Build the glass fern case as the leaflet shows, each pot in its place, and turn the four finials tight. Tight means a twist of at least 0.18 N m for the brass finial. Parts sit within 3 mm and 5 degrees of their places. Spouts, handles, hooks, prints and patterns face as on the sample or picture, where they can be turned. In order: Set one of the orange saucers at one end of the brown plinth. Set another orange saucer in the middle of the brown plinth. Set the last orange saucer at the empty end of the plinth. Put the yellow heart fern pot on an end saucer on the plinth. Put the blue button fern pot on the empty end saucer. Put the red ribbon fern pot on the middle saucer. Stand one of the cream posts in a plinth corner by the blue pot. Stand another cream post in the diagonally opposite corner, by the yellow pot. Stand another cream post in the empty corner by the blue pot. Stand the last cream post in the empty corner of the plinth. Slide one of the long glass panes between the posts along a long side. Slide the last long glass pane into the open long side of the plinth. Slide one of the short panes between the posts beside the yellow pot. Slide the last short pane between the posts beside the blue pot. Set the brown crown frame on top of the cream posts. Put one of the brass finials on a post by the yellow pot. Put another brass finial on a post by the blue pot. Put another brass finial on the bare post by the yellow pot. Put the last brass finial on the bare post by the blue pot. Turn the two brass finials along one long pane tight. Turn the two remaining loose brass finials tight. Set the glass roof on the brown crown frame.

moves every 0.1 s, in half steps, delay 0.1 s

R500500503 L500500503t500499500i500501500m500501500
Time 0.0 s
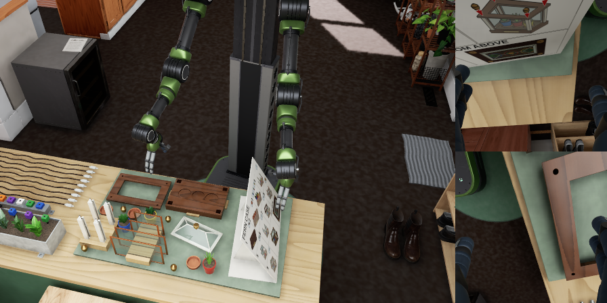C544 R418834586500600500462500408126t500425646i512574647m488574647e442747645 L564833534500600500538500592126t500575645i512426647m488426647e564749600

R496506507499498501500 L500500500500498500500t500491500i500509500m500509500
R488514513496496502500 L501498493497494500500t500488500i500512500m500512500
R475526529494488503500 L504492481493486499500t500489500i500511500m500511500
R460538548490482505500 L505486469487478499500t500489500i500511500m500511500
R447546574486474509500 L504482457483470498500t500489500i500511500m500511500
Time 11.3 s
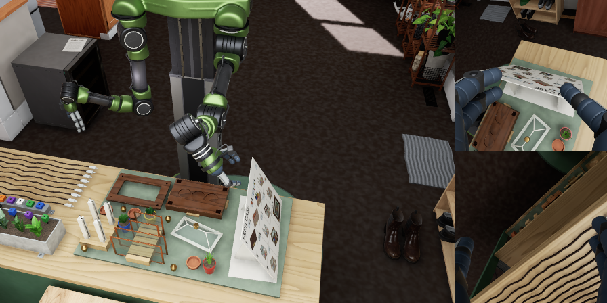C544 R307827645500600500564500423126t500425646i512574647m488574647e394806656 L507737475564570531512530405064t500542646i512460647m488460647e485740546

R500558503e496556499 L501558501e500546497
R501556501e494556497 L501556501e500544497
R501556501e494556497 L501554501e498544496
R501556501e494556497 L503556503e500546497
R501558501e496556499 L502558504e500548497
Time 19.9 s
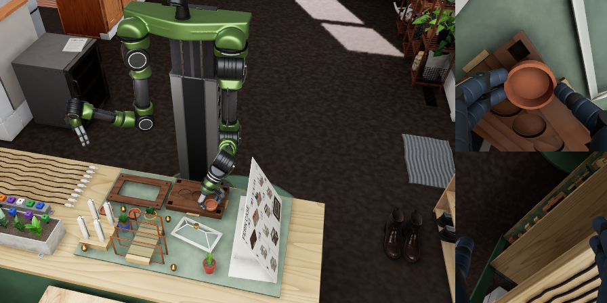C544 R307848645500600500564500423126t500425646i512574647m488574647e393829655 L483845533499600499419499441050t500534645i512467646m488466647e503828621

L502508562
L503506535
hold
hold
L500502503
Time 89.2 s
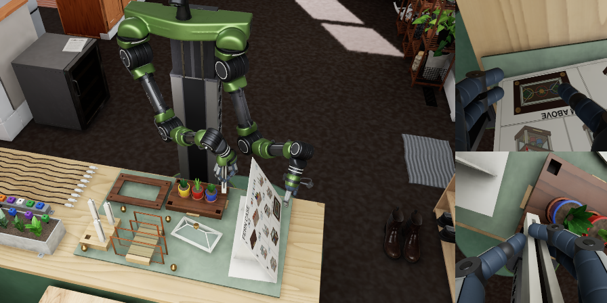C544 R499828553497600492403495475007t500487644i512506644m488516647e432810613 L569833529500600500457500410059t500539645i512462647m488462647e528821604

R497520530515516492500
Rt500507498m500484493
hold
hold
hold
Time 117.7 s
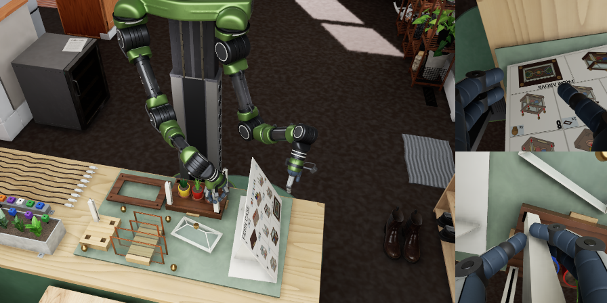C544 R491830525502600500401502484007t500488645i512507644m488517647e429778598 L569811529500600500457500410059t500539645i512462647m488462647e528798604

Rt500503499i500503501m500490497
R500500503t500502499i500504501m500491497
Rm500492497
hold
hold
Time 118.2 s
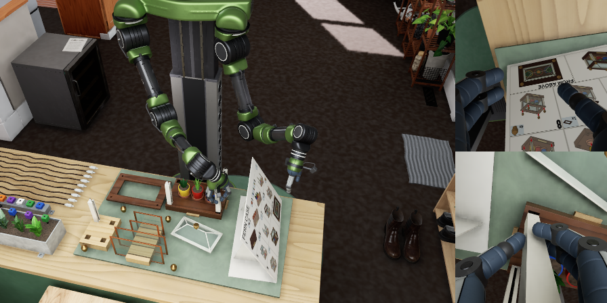C544 R492831525502600501401502483010t500486645i512510645m488516647e430777597 L569811529500600500457500410059t500539645i512462647m488462647e528798604

R499502501
R497504503497500500500
R496504502
R497506503
R497506503
R497508503
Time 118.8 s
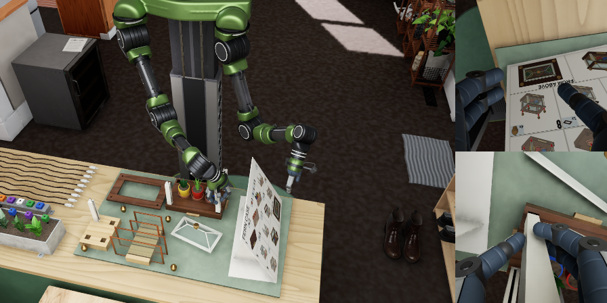C544 R492832525502600500401502483011t500486645i512511645m488516647e430778598 L569811529500600500457500410059t500539645i512462647m488462647e528798604

R497510503
R499508501
R501506501
R504502501
R504502501
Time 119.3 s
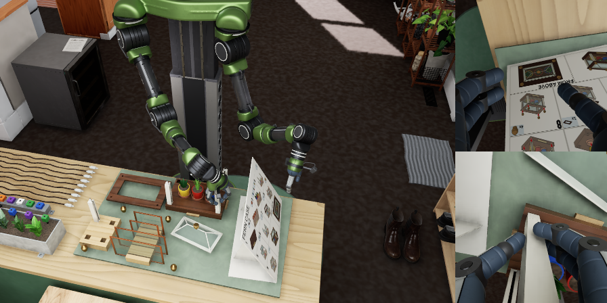C544 R492833525502600500401502483010t500486645i512511645m488516647e430778598 L569811529500600500457500410059t500539645i512462647m488462647e528798604

hold
R501506501
R500512503
R500518503
R499528501t500505499i500499500m500492498
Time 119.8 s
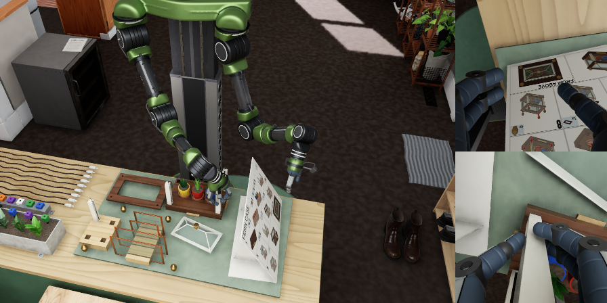C544 R492833525502600499401502483010t500486645i512511645m488516647e430777597 L569811529500600500457500410059t500539645i512462647m488462647e528798604

R497536503t500506498m500491497
R497542503t500507497i500497499m500490497
R496544504t500508497i500497499m500489496
R497542503t500509497i500497499m500488496
R497536503i500497499m500487496
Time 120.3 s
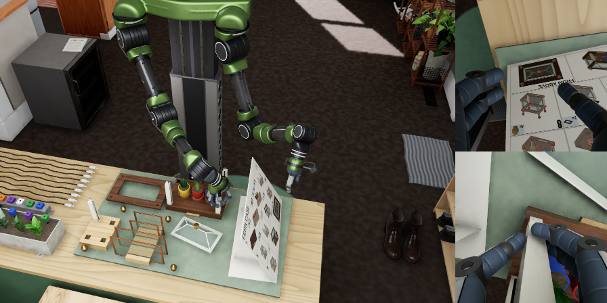C544 R493838525502600500401502483008t500487645i512508644m488517647e431776596 L569811530500600500457500410059t500539645i512462647m488462647e528798604

R496530504
R496522504m500488496
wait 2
Rt500504498m500494498
Rt500499500i500501500m500499500
Rt500498500i500502500m500501500
Rt500497500i500503500m500502500
Rt500497500i500504500m500503500
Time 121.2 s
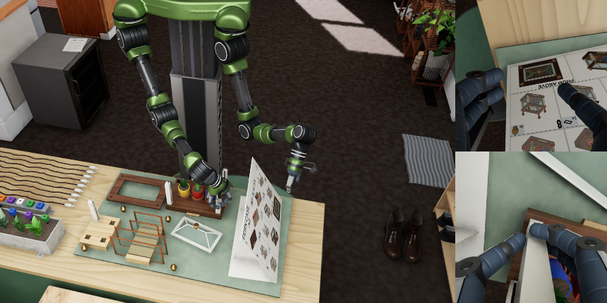C544 R493840525502600499401502483010t500486645i512507644m488519647e431776596 L569811530500600500457500410059t500539645i512462647m488462647e528798604

Rt500492500i500511501m500507499
Rt500492500i500512502m500508499
Ri500511503m500504500
Rt500496501i500507502m500499500
hold
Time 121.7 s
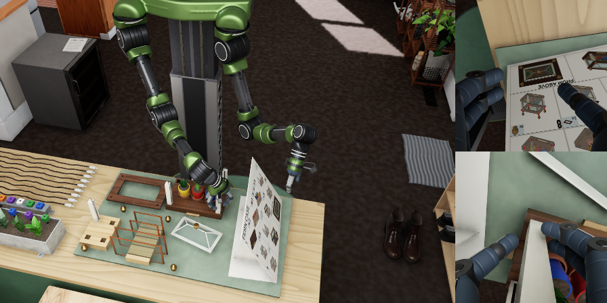C544 R493840524502600499401502483029t500477645i512520646m488526647e431776596 L569811530500600500457500410059t500539645i512462647m488462647e528798604

hold
R493518507
R490518507i500501500
hold
R490518507
hold
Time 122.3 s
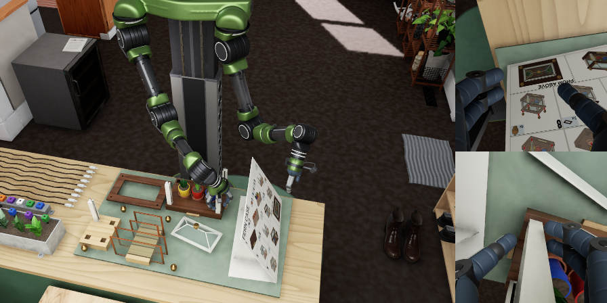C544 R492840525502600499401502483031t500475646i512523646m488524646e430776597 L569811530500600500457500410059t500539645i512462647m488462647e528798604

hold
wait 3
R493516507
Rt500496500i500504500m500504500
R492512506t500492500i500509500m500508500
R495504506i500508500m500508500
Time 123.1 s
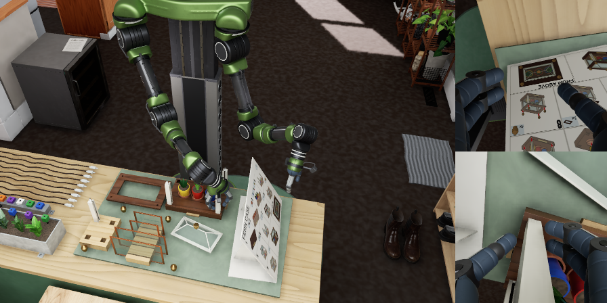C544 R492840525502600499401502483033t500474646i512524647m488524646e430777597 L569811530500600500457500410059t500539645i512462647m488462647e528798604

R495490506
R496470504
R497446503
R497424503
R496414502
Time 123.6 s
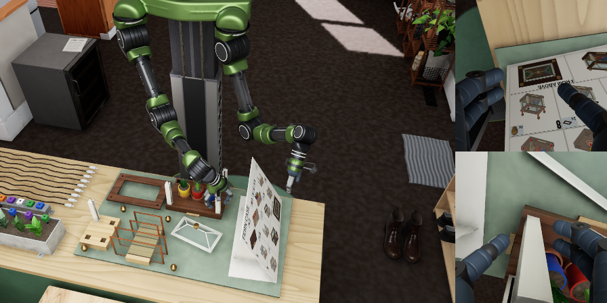C544 R491834525502600499401502483048t500467646i512532647m488532647e429778598 L569811529500600500457500410059t500539645i512462647m488462647e528798604

R494412497500502500500t500505500i500496500m500496500
R483420486500506500500t500506500i500495500m500495500
R467432477499510499500i500495500m500495500
R440450468497516497500t500506500i500495500m500495500
R411466466497520497500i500495500m500495500
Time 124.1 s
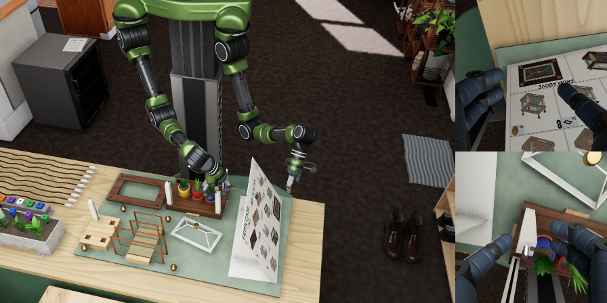C544 R488818523502600499401502486038t500473646i512527647m488527647e428777596 L569811529500600500457500410059t500539645i512462647m488462647e528798604

R385482474497524497500t500503499i500499500m500499500
R367492484496524499500t500506498i500496499m500496499
R357498497497524500500t500500499i500498500m500498500
R353500505497524500500t500499500
R352502509500524500500
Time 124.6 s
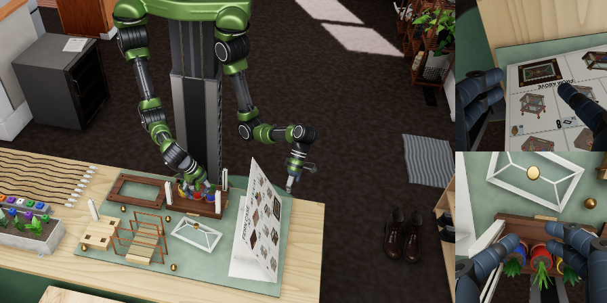C544 R467815518504600496400504501027t500479645i512523646m488523646e418784599 L568811529500600500457500410059t500539645i512462647m488462647e528798604

R350502510500524500500t500499501
R350502510500522500500
R350502510500522500500
R350502510501522501500
R350500510501522501500
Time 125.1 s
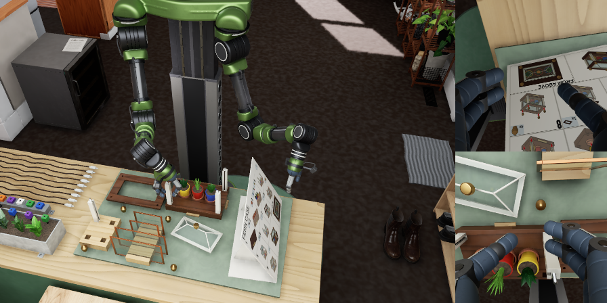C544 R437815519504600495402504517029t500476646i512522647m488523646e404791606 L569811529500600500457500410059t500539645i512462647m488462647e528798604

R350500510501522501500
R352500509501522501500
R352500509503524503500
R352498506503524503500
R350498505503524503500
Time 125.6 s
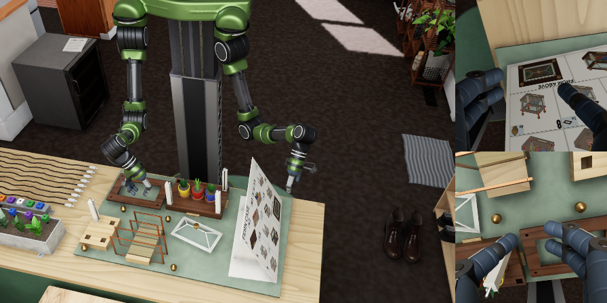C544 R407815521502600496405504532029t500476646i512522647m488523646e393794609 L569811529500600500457500410059t500539645i512462647m488462647e528798604

R350500502501524501500
R351502495503524500500
R358506487503522500500
R371510477503520500500
R390514468501518501500
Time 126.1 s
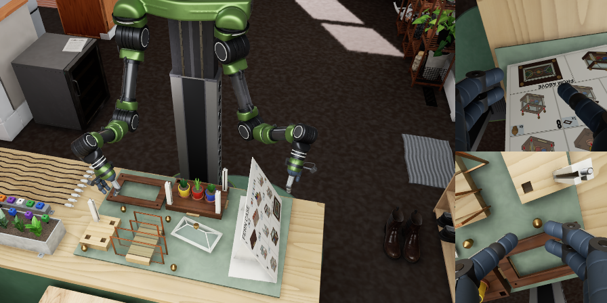C544 R375815520502600498413503549029t500476646i512522647m488523646e380791607 L569811529500600500457500410059t500539645i512462647m488462647e528798604

R418516470501514501500
R445514473501510501500
R471508484
R487504493
R496502499499502501500
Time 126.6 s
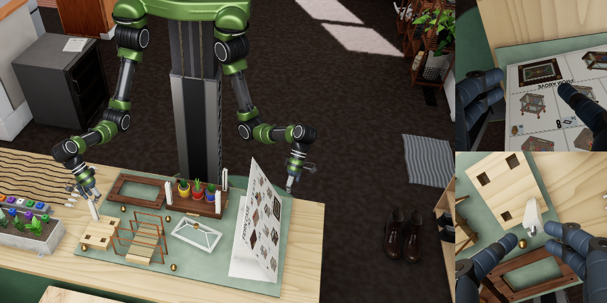C544 R361817514501600499417502556029t500476646i512522647m488523646e375787603 L568811529500600500457500410059t500539645i512462647m488462647e528798604

hold
hold
hold
R499506501
R499516501
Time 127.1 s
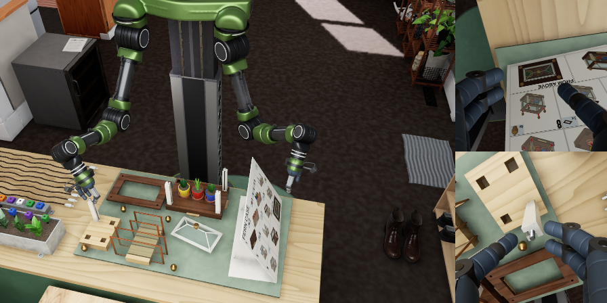C544 R361817514501600499417501556029t500476646i512522647m488523646e375787603 L568811529500600500457500410059t500539645i512462647m488462647e528798604

R500530503
R499546504
R500562503
R499574504
R500580503
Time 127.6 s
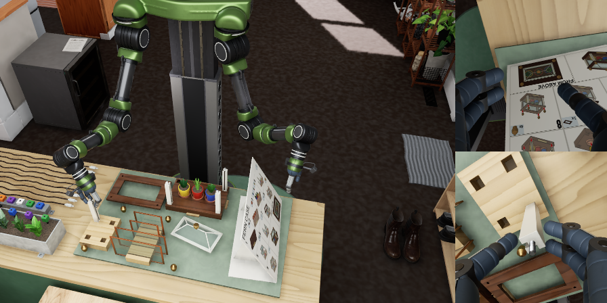C544 R361825514501600499417501556029t500476646i512522647m488523646e376788604 L569811529500600500457500410059t500539645i512462647m488462647e528798604

R500578503
R499566501
R499552501
R499536501
R500524503
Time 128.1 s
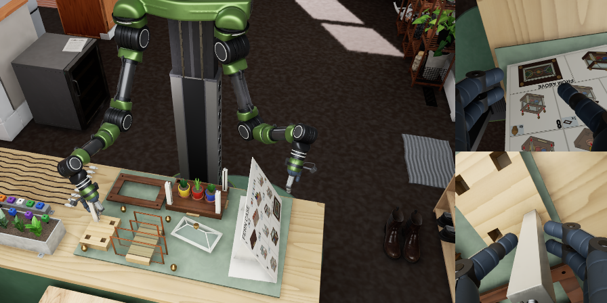C544 R361838514501600499417501556029t500476646i512522647m488523646e377789606 L569811529500600500457500410059t500539645i512462647m488462647e528798604

hold
R499508504
hold
hold
Rt500509500i500492500m500492500
Rt500512500i500488500m500488500
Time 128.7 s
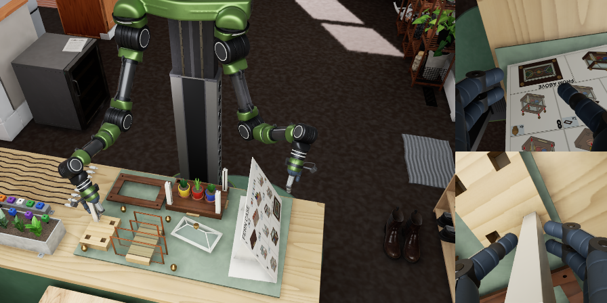C544 R361840514501600498417501556029t500476646i512522647m488523646e377789606 L569811530500600500457500410059t500539645i512462647m488462647e528798604

Rt500502500i500499500m500499500
Rt500505498i500496499m500496499
Rt500508496i500493497m500495498
Rt500513495i500489497m500491497
R500504503t500511496
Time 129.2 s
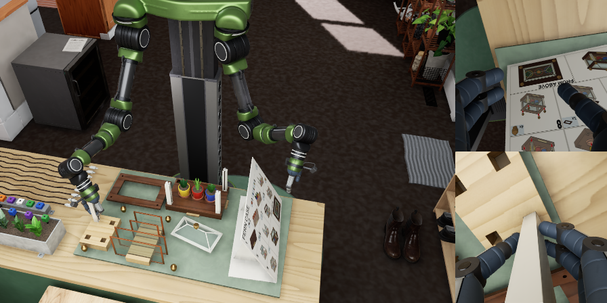C544 R361840514501600498417501556013t500485645i512516647m488514646e377789606 L569811529500600500457500410059t500539645i512462647m488462647e528798604

R499498504i500490496
R499486504i500489496m500498500
R499470504m500499500
R499452501t500506498i500491497m500502501
R500442503500498500500
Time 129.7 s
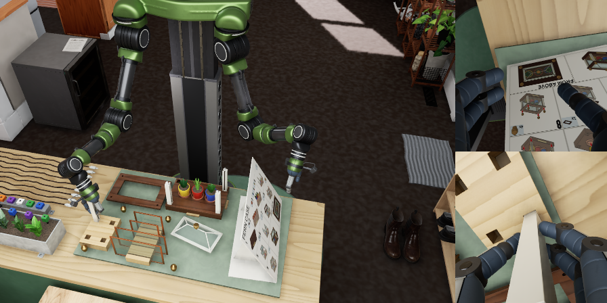C544 R361838514501600499417501556009t500486645i512516647m488509644e377789606 L568811529500600500457500410059t500539645i512462647m488462647e528798604

R503444506500496503500t500507497
R506454508499492504500t500508497i500490496m500499500
R509470511496486507500t500509496i500489495m500498499
R513484515495480509500t500510496i500488495
R519496521492474512500m500498499
